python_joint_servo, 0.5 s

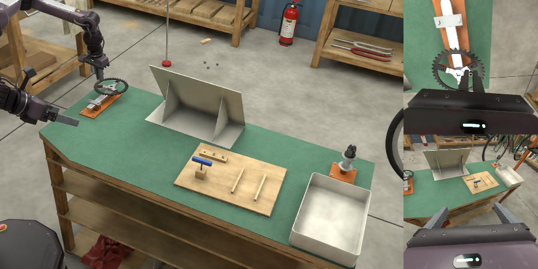R joints 6 81 27 139 -67 4 -85, 451 -210 1260, 66 45 -60, 67 -72 20, 110. L joints 93 88 -112 91 -68 -4 147, 392 546 943, 7 7 -100, -82 58 -1, 9. Torso joints 824. Base. Camera 791 -1212 1992, 5 79 -61, 100 0 7
right.servo_j([0.111, 1.413, 0.469, 2.435, -1.166, 0.067, -1.484])
right.gripper.move(0.110)
left.servo_j([1.628, 1.535, -1.953, 1.584, -1.181, -0.076, 2.574])
left.gripper.move(0.009)
torso.move(0.824)
base.move(0.000, 0.000, 0.000)

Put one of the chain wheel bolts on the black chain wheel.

right.servo_j([0.111, 1.410, 0.471, 2.436, -1.170, 0.067, -1.484])
left.servo_j([1.580, 1.448, -1.959, 1.448, -1.196, 0.046, 2.723])
left.gripper.move(0.006)
